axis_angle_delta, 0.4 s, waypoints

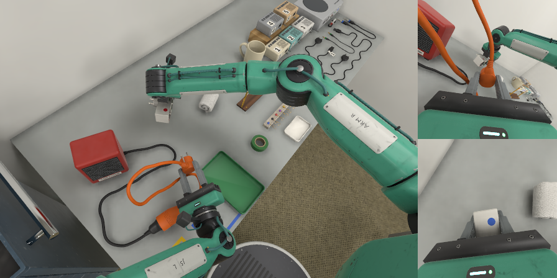R 835 -247 64, 31 -43 -85, -81 -59 0, 46. L 551 -57 148, 87 -48 -9, -38 -78 49, 36. Camera 399 126 764, 25 -42 -87, -75 -66 10

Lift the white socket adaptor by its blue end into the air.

right position: -9.3 1.2 2.7; rotation: 0.17 0.15 -0.97 30.8; gripper: 3.6
left position: 0.0 0.0 0.0; rotation: 0.80 -0.56 0.23 0.2; gripper: 2.6
